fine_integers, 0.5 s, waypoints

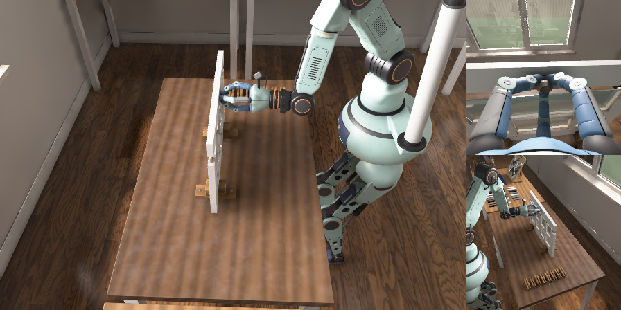R 536 142 307, 99 -11 -5, -12 -86 -50, 5, tips 0 -9 143, 8 7 144, -9 6 144. Base. Camera 483 1149 1097, 1 -69 -72, -100 -2 0
53591,14244,30671,-19808,6509,-19443,458,0,-922,14285,837,673,14368,-897,620,14404,0,0,0

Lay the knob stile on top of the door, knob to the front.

53697,14166,29886,-19785,6503,-19463,409,-50,-460,14088,-1363,-327,12668,1103,121,13204,-3,22,0
